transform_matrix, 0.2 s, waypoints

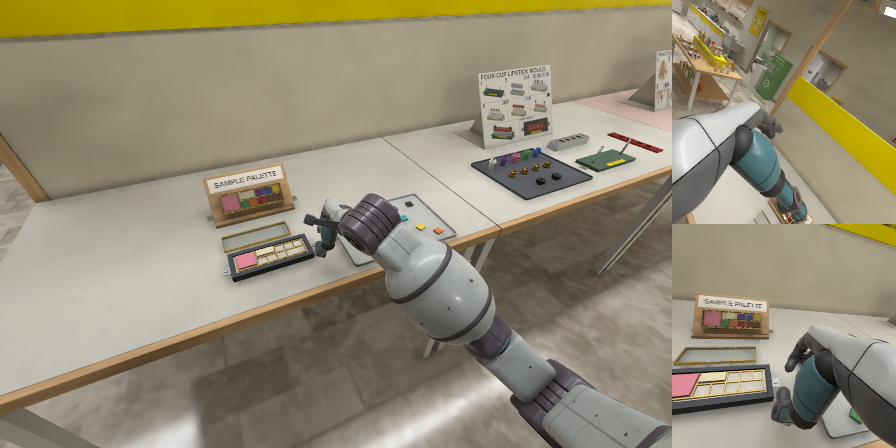R 720 -202 61, 29 30 -91, 89 -43 14, 17, tips 24 32 133, 26 84 135, 9 55 92. L 621 100 581, 76 -48 -43, -53 -85 0, 119, tips 21 14 152, 30 -130 154, 6 -130 154. Head -23 40. Camera 210 -33 565, 70 -30 -65, -39 -92 0
right matrix: 0.351 0.889 0.294 0.720 0.849 -0.435 0.299 -0.202 0.394 0.145 -0.908 0.061; gripper: 0.017; thumb: 0.024 0.032 0.133; index: 0.026 0.084 0.135; middle: 0.009 0.055 0.092
left matrix: 0.370 -0.531 0.762 0.621 -0.228 -0.847 -0.479 0.100 0.901 0.003 -0.434 0.581; gripper: 0.119; thumb: 0.021 0.014 0.152; index: 0.030 -0.130 0.154; middle: 0.006 -0.130 0.154
head: -0.397 0.701

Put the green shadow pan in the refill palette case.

right matrix: 0.513 0.792 0.332 0.697 0.764 -0.597 0.245 -0.257 0.392 0.128 -0.911 0.061; gripper: 0.016; middle: 0.009 0.055 0.093
left matrix: 0.363 -0.542 0.758 0.621 -0.233 -0.840 -0.489 0.101 0.902 0.001 -0.432 0.580; thumb: 0.021 0.013 0.152
